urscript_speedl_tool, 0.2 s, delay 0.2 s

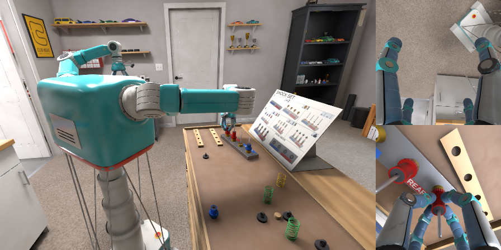R 213 391 897, 0 100 -1, -34 1 94, 15, tips 0 -14 122, 14 0 123, 0 15 122, -14 0 122. L -444 148 1149, -1 100 -1, 83 0 -55, 126, tips 0 73 123, 73 0 123, 0 -73 123, -73 0 123. Base. Camera 1327, -1 37 93, 100 4 0

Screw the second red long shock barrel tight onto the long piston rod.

speedl(in_tool([-0.002, 0.000, 0.001, 0.00, 0.00, -1.88]), a=5) # right
rq_move(208) # right
set_thumb([0.000, -0.006, 0.001]) # right
set_index([0.006, 0.000, 0.001]) # right
set_middle([0.000, 0.007, 0.001]) # right
set_ring([-0.006, 0.000, 0.001]) # right
speedl(in_tool([0.000, 0.000, 0.000, 0.00, 0.00, 0.00]), a=5) # left
rq_move(0) # left
set_thumb([0.000, 0.000, 0.000]) # left
set_index([0.000, 0.000, 0.000]) # left
set_middle([0.000, 0.000, 0.000]) # left
set_ring([0.000, 0.000, 0.000]) # left
set_base([0.000, 0.000, 0.00])
